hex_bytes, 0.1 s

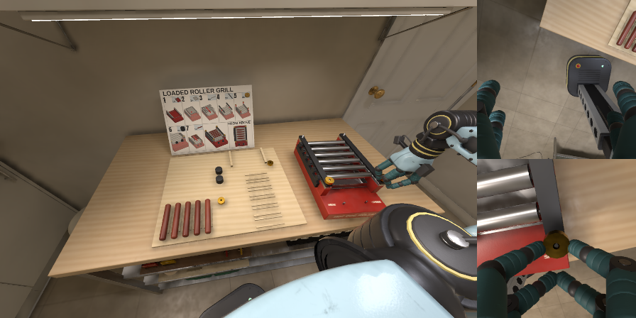R 496 429 314, 0 100 0, 99 0 -10, 20, tips 17 -18 131, 19 19 131, -19 6 127, -19 -5 127. L -440 171 20, 0 100 0, 88 0 48, 112, tips 19 66 131, 19 -66 131, -19 -66 131, -19 66 131. Base. Head -28 46. Camera 559, 0 72 70, 100 0 0

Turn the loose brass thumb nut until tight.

8008008007FF800807F518008008008008008008008008008007F2807800800800800800800000800800800800800800800800800800800800800800800800800
